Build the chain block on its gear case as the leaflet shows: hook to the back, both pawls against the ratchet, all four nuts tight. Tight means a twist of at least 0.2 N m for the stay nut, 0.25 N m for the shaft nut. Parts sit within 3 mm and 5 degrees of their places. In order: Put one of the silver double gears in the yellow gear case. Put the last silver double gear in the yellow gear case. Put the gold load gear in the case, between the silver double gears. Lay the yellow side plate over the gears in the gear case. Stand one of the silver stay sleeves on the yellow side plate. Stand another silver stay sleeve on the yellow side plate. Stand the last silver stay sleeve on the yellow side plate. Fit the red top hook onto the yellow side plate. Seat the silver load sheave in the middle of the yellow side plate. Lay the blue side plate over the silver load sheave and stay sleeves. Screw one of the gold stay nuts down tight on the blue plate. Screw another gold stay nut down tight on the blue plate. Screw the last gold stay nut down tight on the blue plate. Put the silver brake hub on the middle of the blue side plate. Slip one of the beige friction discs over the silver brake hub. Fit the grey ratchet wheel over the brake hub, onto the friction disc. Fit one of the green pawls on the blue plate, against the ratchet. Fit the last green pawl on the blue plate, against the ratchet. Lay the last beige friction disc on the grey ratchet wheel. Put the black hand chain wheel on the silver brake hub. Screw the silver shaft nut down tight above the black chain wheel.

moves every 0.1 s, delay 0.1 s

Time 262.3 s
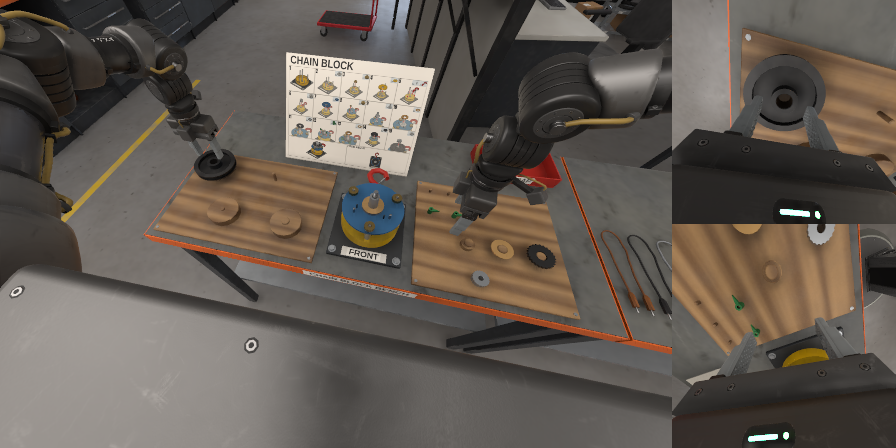C558 R578618327500600500463500407083e626521297 L402629392500600499598500479058e395537334

R554514486e536508468
R553514487e537516466
R553514487500501500500e536522464
R553515487e532521464
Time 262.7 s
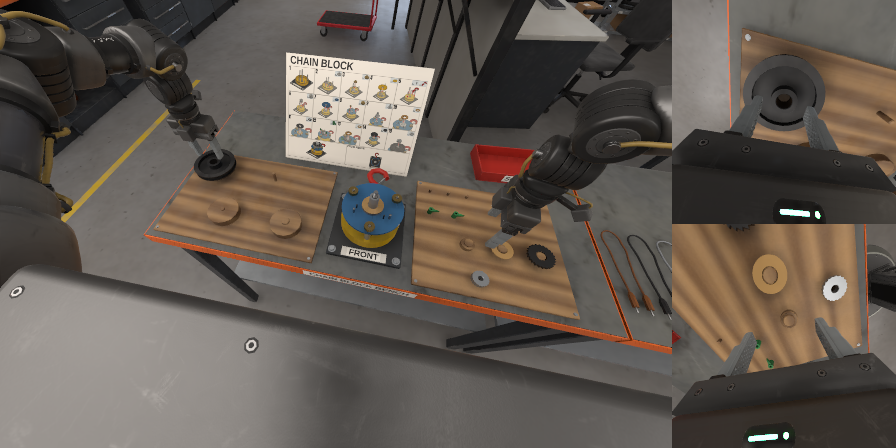C558 R600624322500600500463500407083e641527284 L402629392500600499598500479058e395538334

R554516487e526516466
R553516487e523518467
R549516487e521519467
R545514488
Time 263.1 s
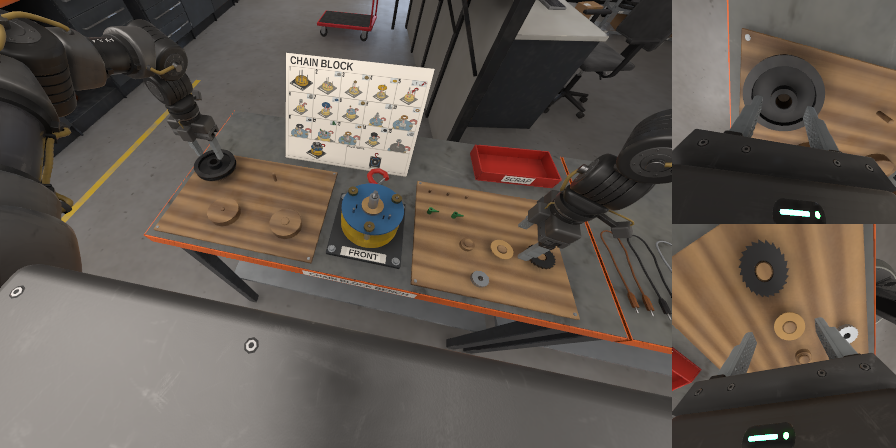C558 R618630318500600500463500407083e648532273 L402629392500600499598500479058e395538334

R536512491
R524507495
R512504498
hold
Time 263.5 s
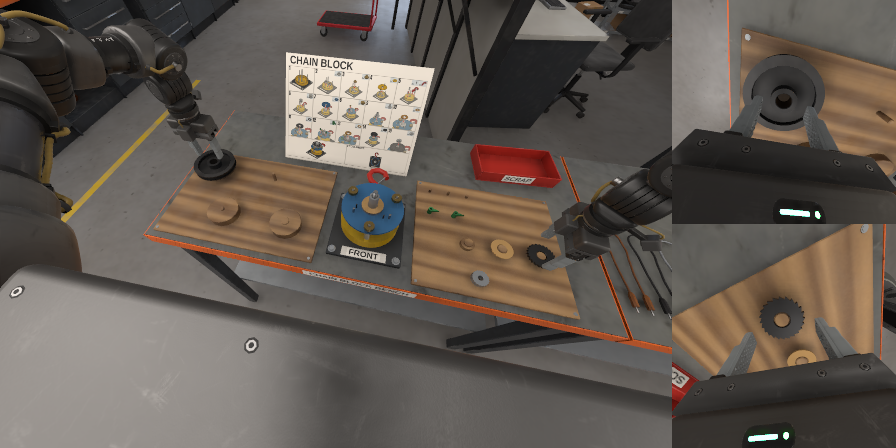C558 R633634315500600500463500407083e653537265 L402629392500600500598500479058e395537334

R500500500
hold
hold
R500507499
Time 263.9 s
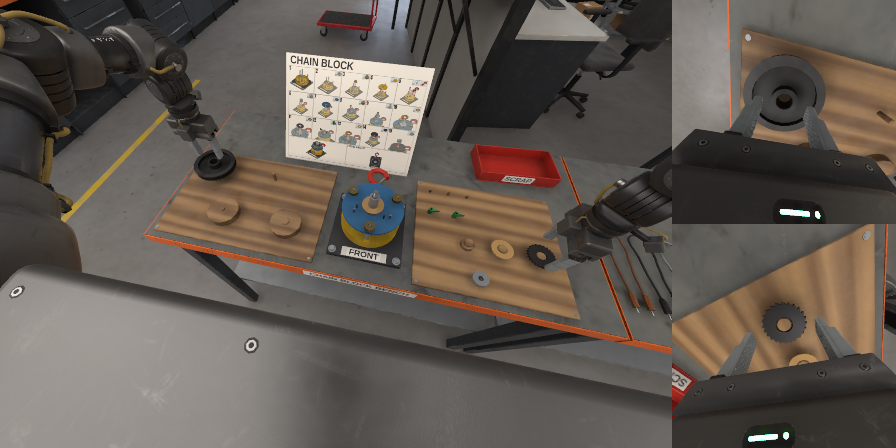C558 R634634314500600500463500407083e654537264 L402629392500600500598500479058e395537334

R499514499
R499517500
R500514500
R500509500
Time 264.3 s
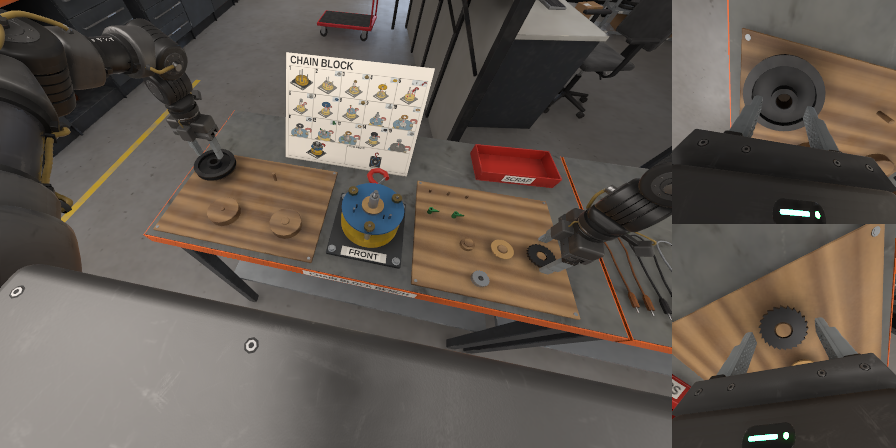C558 R634639314500600500463500407083e653539265 L402629392500600500598500479058e395537334

hold
hold
R500500500501500500471
R500500500
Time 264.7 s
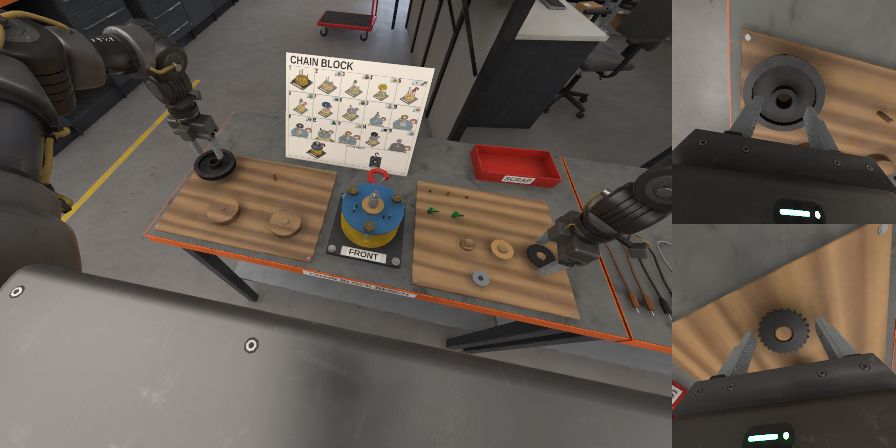C558 R634641314500600500463500407083e653541266 L402629392500600500598500479058e395537334

hold
hold
hold
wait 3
R500489500
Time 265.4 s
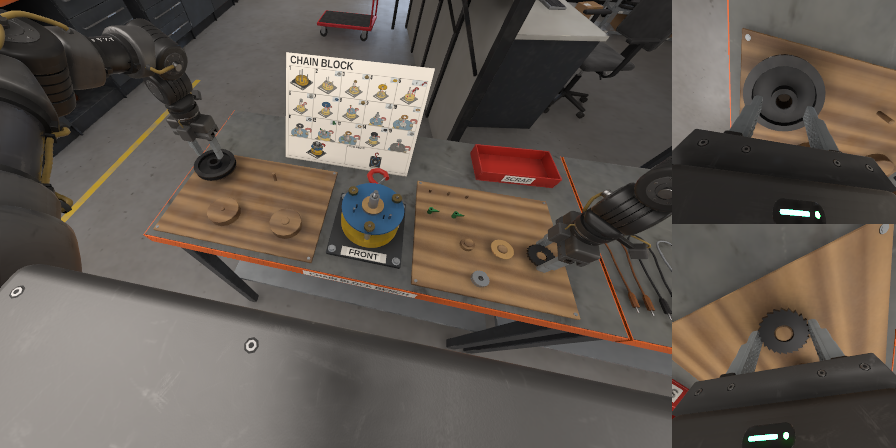C558 R634641314500600501463501407065e653541265 L402629392500600500598500479058e395537334

R498478500
R492465502
R484459503
R472458506
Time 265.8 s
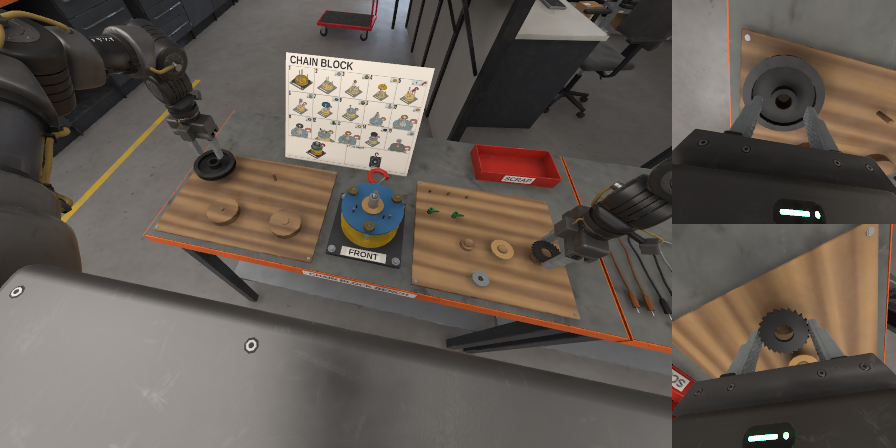C558 R632632315500600501463501407065e653536264 L402629392500600500598500479058e395537334

R461462509
R454468512499499500500
R451472513e479474531
R449476512e474470533
